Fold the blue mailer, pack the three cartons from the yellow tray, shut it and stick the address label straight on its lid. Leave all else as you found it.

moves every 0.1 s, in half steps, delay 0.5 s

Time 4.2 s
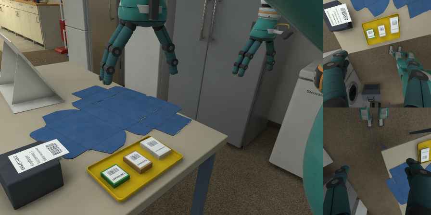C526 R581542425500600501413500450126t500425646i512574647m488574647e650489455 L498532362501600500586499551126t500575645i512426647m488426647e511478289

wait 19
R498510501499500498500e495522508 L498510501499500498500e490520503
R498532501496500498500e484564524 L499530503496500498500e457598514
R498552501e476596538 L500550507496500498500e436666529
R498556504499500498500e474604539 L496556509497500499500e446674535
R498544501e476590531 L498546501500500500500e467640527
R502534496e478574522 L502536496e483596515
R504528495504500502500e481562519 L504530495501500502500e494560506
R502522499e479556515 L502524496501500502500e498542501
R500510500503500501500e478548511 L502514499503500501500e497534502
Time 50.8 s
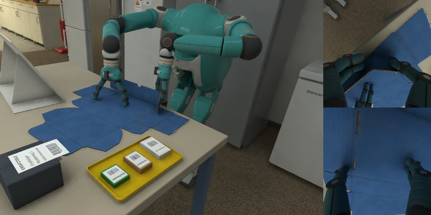C526 R457602476498599488596498471126t500425646i512573647m488574646e450537557 L509596472492599489502489401046t500533633i512470633m488469633e587536466

Ri500498501 L489504509497538495500t500490497i500512494m500516494
R502542508 L490504511497534495500t500487495i500512494m500514495
L492502510498532497500t500493497i500512497m500511495
Rt500506503 L493502509498528497500t500495496i500511498
Rt500507503 L496502509498524497500t500497497i500508499m500503499
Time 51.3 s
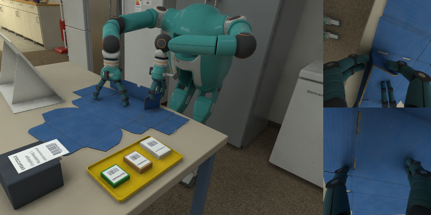C526 R457602477498599488596499471126t500425645i512574647m488574646e450537557 L505597474492599489458486410039t500528631i512478631m488467634e582534467

L499492505499516498500t500499499i500501499m500499501
L501478495t500502502i500495500m500496502
L503466486502502499500t500504502i500494499m500495501
R501538506t500507502i500496501m500497500 L506462483501504497500
R501502506t500511500i500489500m500488500 L509452480499512498500i500499499
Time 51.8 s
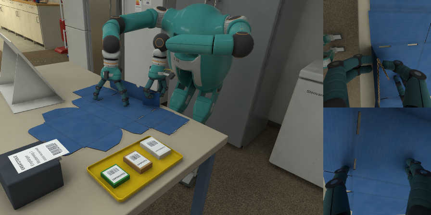C526 R457602477498599488596499471126t500425646i512574647m488574646e450537557 L503597477492599488433486427014t500518627i512489628m488484627e581534467

R501454506t500512500i500487500m500487500 L510442478499516498500t500498500i500502500m500502500
R498406501t500511500i500488500m500488500 L491454482502506496500t500508502i500489502m500492501
R498384501t500507499i500489500m500488500 L469478488505492497500t500513508i500479512m500483511
R510424532500504500500t500506499i500488500m500488500 L455498492507486496500t500523516i500476518m500479517
R524472567501508502500t500505500i500488500m500488500 L452500489509482495500t500522514i500482513m500484513
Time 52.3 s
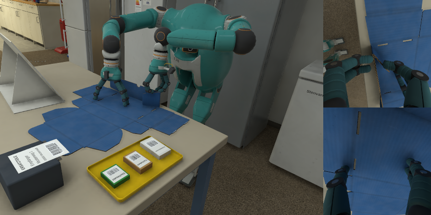C526 R457602477498599489596499471126t500426646i512574646m488571646e449536557 L505589475492599488427486433022t500521628i512484627m488480628e583529467

R529496587501510502500t500506500i500488499m500488496 L452500489509482495500i500490507m500491507
R532496593501512502500t500508500i500488494m500488491 L453498488507482496500i500493503m500493503
R532496593501512502500t500509500i500489491m500493494 L459504490505484497500i500495502
R531498591501512502500t500509498i500495493m500497494 L464512491503486498500
R531498591501512502500t500509495i500498496m500499498 L471524494503490498500
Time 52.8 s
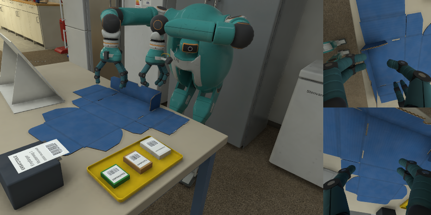C526 R459581482497599489595499470092t500442646i512553647m488551647e443525564 L499580471495600492428491431060t500538641i512462642m488461642e574526469

R532496588501512502500t500509491 L478532495503492498500
R522498559t500510499i500493498m500493498 L489544497
R509500523t500498503i500500499m500500499 L496552498
R501502502t500500497 L499558498
Rt500507496i500497499m500497499 L500558500
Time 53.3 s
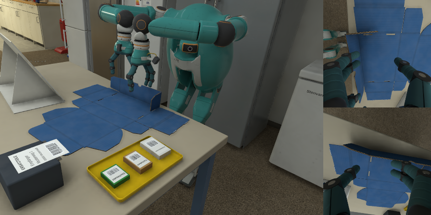C526 R467580507493599489591501460066t500454645i512537638m488537638e432523580 L487581468499600498439498421079t500549646i512452647m488452646e561527475

Rt500502495i500502501m500502501 L501552502
Ri500502501 L500542500
Rm500503501 L500536500
Rt500498499 L500534500
L500522500
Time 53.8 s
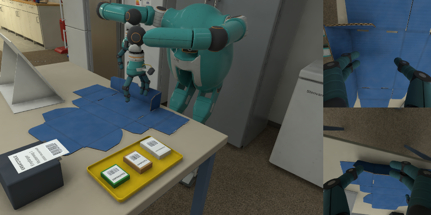C526 R471579517492599489590502456057t500461640i512535637m488536637e430522584 L484594468500600499441500419079t500549645i512452647m488452646e559534476

hold
hold
R499502498 Lm500500501
Lt500501500
Lm500500502
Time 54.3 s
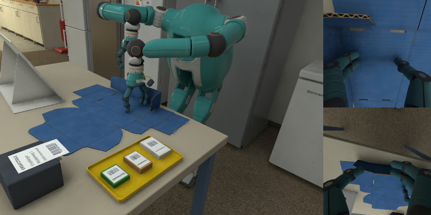C526 R471579517493599489590502456057t500462636i512537637m488537637e431522584 L484602468500600500441500419080t500549645i512451646m488452646e558538477

hold
hold
Li500501501
R498500497
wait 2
R489532497
R479562496e495524508
R475572497
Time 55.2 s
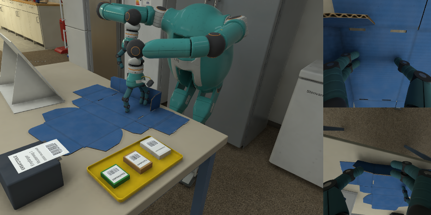C526 R471579517493599490590502456057t500462636i512537637m488537637e430522584 L484602468500600501441501419080t500549645i512452646m488452646e558538477

R474566495500498500500
R473546482500494500500
R473520467500486500500
R477506469502470503500
R482500478503454505500
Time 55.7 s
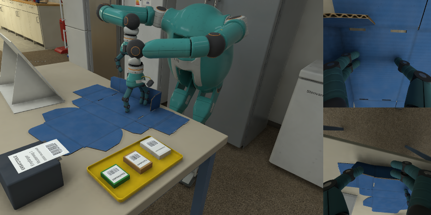C526 R468588517493599490590502456057t500462636i512537637m488537637e430527585 L484602468501600501441501419080t500549645i512452647m488452647e558538477

R488498479503448505500
R493500476503448505500
R497500476505448504500
R502500476505448504500t500503498i500496495m500496495
R504504476503446505500t500513493i500488493m500488493e511494479
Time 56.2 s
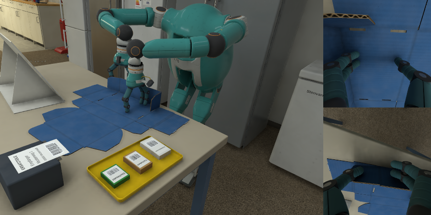C526 R461596511493599490596504472058t500462636i512537637m488537637e431530583 L484602468500600501441501419080t500549645i512452647m488452647e558538477

R506508475503446505500
R508508479503450505500i500490497m500499499
R510506482503452505500t500503499m500505501
R511504487502454503500t500499504i500495498m500492497
R511502491504456502500t500508501i500491495m500484493
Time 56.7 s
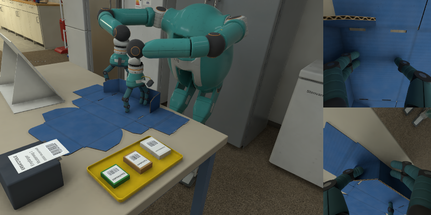C526 R460596505493599490597509521053t500463635i512534635m488534635e433529578 L484602468501600501441501419080t500549645i512452647m488452647e558538477

R512502493505460504500t500514497i500488494m500481492
R512502493502464503500t500511496i500493496m500490496
R512498493502466503500t500508492i500489498m500488498
R511498496502468503500t500503495i500492500m500492501
R513500499501472502500t500499498i500494501m500496502 Lm500499501
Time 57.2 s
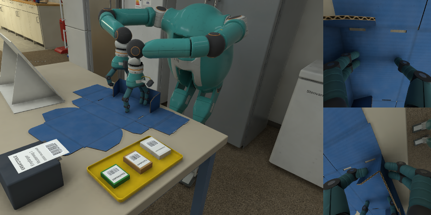C526 R463597501493599489577512563034t500472632i512521630m488527631e435530574 L484602468500600501441501419080t500549645i512452647m488452647e558538477

R512500500501478502500t500498501i500496500 L501520502i500499500
R503488501501486502500t500500501i500500499m500502500 Lm500498501
R492476502i500503499m500503499
R485466502500498500500t500499501i500504499m500504499
R483460503502496499500t500497500i500505499m500505499 L501512502t500496500i500504500m500504500
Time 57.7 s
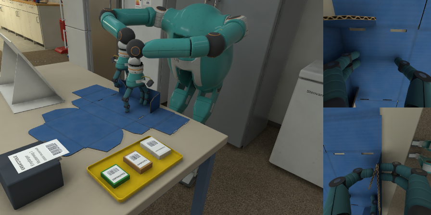C526 R467597500493599490551513585010t500485625i512513628m488511628e436529572 L484602468500600501441501419080t500549645i512453647m488453647e558538477

R479446503503488501500t500496501i500504500m500505500 L501468502t500490493i500512489m500512489
R471440506503488501500t500500499i500500499m500501500 L502420499497498502500t500488489i500512488m500512488
R455456503501520495500t500492501i500510501m500510501e491474520 L506390494498494504500t500492491i500505493m500505493
R440484501503554486500t500485506i500516506m500516506e491490517 L520402490501488502500t500497494i500501496m500501496
R433494498504570484500m500516506 L547438469504468502500t500495500i500503500m500502500
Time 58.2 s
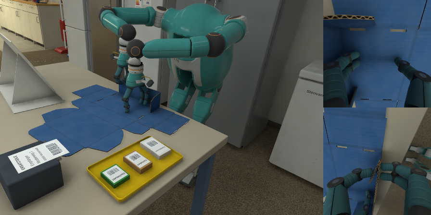C526 R466591501493599489542513590015t500483627i512515628m488514628e435526574 L484602468500600501441501419080t500549645i512452647m488453647e558538477

R432496496505574485500t500491504i500509505m500510505 L578474448507446503500t500488502i500511498m500510498
R436498499505574485500t500496501i500504502 L596494438509436507500t500501501i500500499m500500499
R439500504505574485500i500502501m500502501 L597498437509434507500t500501500i500501499m500501499
R441508507505572485500 L587506443509432504500t500495497i500504497m500505497e589498481
R445516510503572486500i500501500 L573516451511428503500t500503498i500497500m500497500
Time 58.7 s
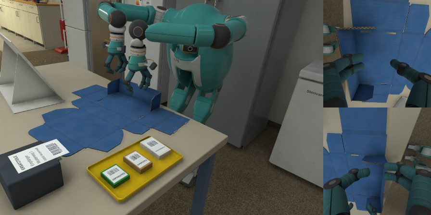C526 R454580502498600493560507579040t500471631i512528632m488528631e433521578 L488581466499600500448500415055t500536635i512464636m488465636e565526473

R450524514503572489500t500499500 L556526457513426502500
R455528518503574489500 L546534463513426502500
R459532518503574489500 L540538466513424502500
R461538521505574490500 L537538468513422502500
R462538523505572490500 L533538469513422502500
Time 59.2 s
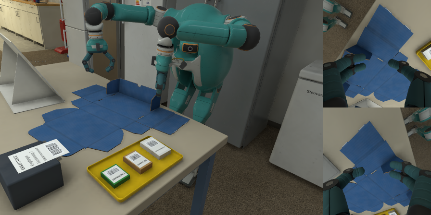C526 R437581503509599495597492521052t500465633i512534635m488534634e431523582 L512580450492600506508506400042t500530634i512471634m488471633e591527466

R464536522504568491500 L531538470510428501500
R478522513501542495500 L520524483507456500500
R495508503501514497500 L507508496
L500500500500498500500
hold
